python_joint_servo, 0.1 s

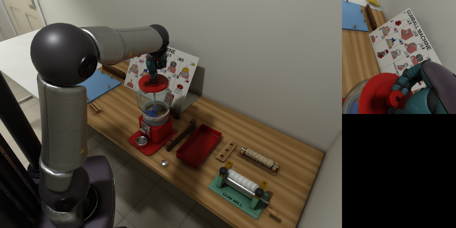R joints -10 16 44 97 13 41 -42, 332 412 322, -1 0 -100, 10 100 0, 23, tips 14 26 124, 23 65 125, 5 64 125, -10 43 56, -22 41 51. Torso joints 685. Base. Camera 264 -356 823, 13 73 -67, 98 -18 0
arm.servo_j([-0.176, 0.279, 0.776, 1.687, 0.232, 0.721, -0.725])
arm.gripper.move(0.023)
arm.move_thumb(0.014, 0.026, 0.124)
arm.move_index(0.023, 0.065, 0.125)
arm.move_middle(0.005, 0.064, 0.125)
arm.move_ring(-0.010, 0.043, 0.056)
arm.move_little(-0.022, 0.041, 0.051)
torso.move(0.685)
base.move(0.000, 0.000, 0.000)

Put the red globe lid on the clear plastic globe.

arm.servo_j([-0.180, 0.296, 0.774, 1.712, 0.228, 0.683, -0.733])
arm.gripper.move(0.008)
arm.move_thumb(0.014, 0.042, 0.120)
arm.move_index(0.023, 0.058, 0.122)
arm.move_middle(0.005, 0.056, 0.122)
arm.move_ring(-0.010, 0.042, 0.056)
arm.move_little(-0.021, 0.041, 0.051)
